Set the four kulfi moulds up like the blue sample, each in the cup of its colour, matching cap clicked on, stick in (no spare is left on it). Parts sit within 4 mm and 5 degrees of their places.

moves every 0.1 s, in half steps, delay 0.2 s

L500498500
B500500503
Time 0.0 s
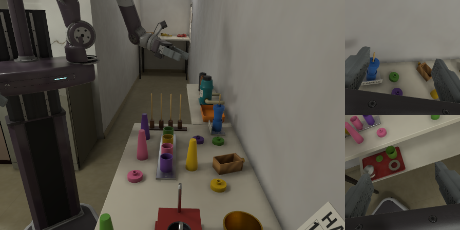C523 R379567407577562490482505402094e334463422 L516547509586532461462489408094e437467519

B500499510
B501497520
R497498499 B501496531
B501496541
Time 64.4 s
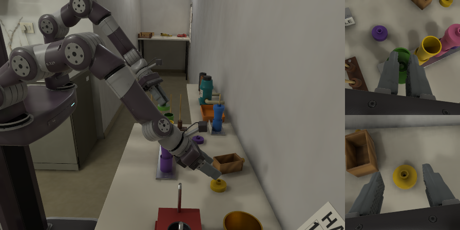C523 R535616408574566513518500402060e444527412 L496590487558571460443500418016e415499518

hold
R508514503500500500491 L512508492
R515528504500500500478 L525518482
R522540505 L527526482
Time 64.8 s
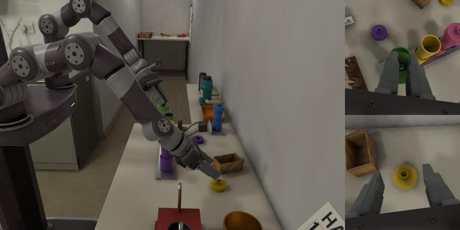C523 R536618409574566513518500402038e445528412 L498591486558571460443500418016e416500518

R525542506500502500492 L518528487
R520536506 L508526494
R513526505 L498520501
R506512504 L496508502
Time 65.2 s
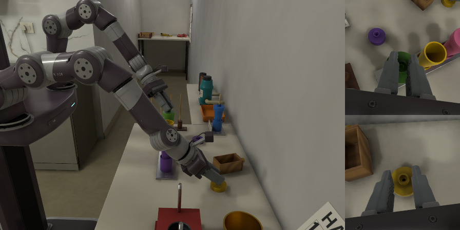C523 R541626410574566513517500401030e449538413 L502597483558571460443500418016e421506516

hold
L500504500
R498504501500500500483
hold
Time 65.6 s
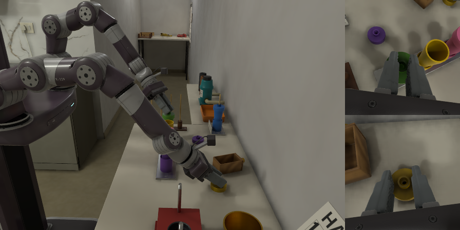C523 R541627410574566513517500401030e450540413 L502598484558571460443500418016e421507516

hold
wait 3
L498512501
L498520501
L498526501
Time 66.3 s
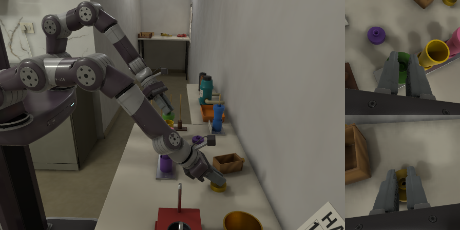C523 R542627410574566513517500401016e450541413 L502598484558570460443500418016e421507516

R498504501 L498528501
L497530503
hold
hold
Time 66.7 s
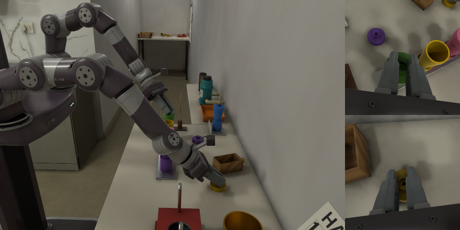C523 R541627410574566513517500401016e450541413 L502598483560569459443501418016e421508516

L498530501502498505500
hold
hold
L498514501
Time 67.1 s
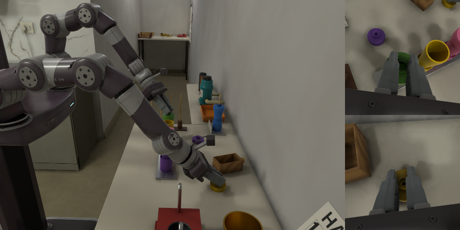C523 R541627410574566513517500401016e450541413 L502598484560568459443501418016e421508516

L498504501502500505518
L500500500
hold
hold
